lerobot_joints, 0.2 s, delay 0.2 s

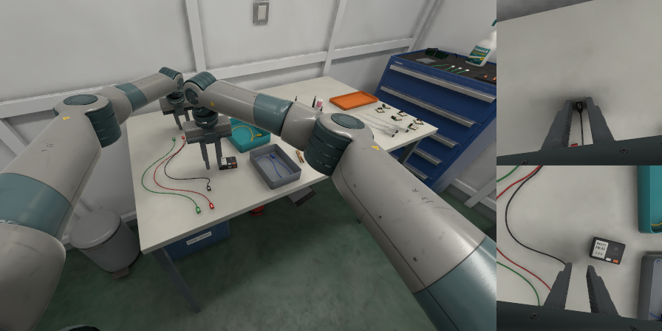R joints 86 -17 -82 57 -100 94 44, 615 233 60, 4 2 -100, 49 -87 1, 28. L joints 87 31 -95 39 81 -66 42, 879 464 16, 33 16 -93, 52 -86 4, 27. Torso joints 659. Camera 138 19 529, 72 14 -68, 20 -98 0
{"right_j1.pos": 86.5, "right_j2.pos": -16.6, "right_j3.pos": -82.4, "right_j4.pos": 57.4, "right_j5.pos": -99.9, "right_j6.pos": 93.6, "right_j7.pos": 44.0, "right_grip.pos": 22, "left_j1.pos": 87.3, "left_j2.pos": 31.2, "left_j3.pos": -94.8, "left_j4.pos": 39.0, "left_j5.pos": 80.6, "left_j6.pos": -66.5, "left_j7.pos": 42.4, "left_grip.pos": 21, "t1.pos": 659.2}

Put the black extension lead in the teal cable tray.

{"right_j1.pos": 83.9, "right_j2.pos": -15.9, "right_j3.pos": -84.1, "right_j4.pos": 66.7, "right_j5.pos": -99.0, "right_j6.pos": 94.7, "right_j7.pos": 45.0, "right_grip.pos": 22, "left_j1.pos": 87.2, "left_j2.pos": 31.0, "left_j3.pos": -94.7, "left_j4.pos": 38.5, "left_j5.pos": 80.7, "left_j6.pos": -66.4, "left_j7.pos": 42.2, "left_grip.pos": 21, "t1.pos": 659.4}
